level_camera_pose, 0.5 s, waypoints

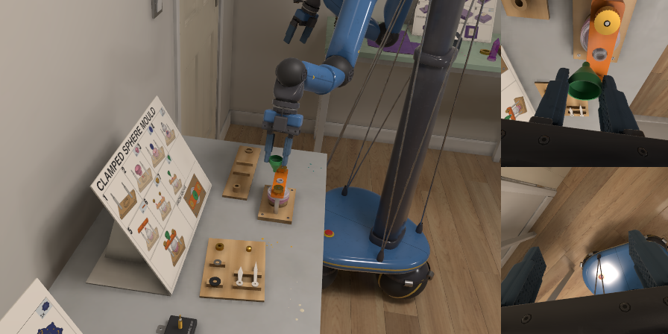R 222 650 1987, -30 95 5, 70 19 69, 94. L 108 679 1106, -10 93 -35, 96 1 -27, 35. Base. Camera 1623, 3 54 84, 100 -6 0
R556662747470595505570519569094 L527670526490593465596501473035 B500500500

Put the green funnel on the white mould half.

L531673525493593464598500480033
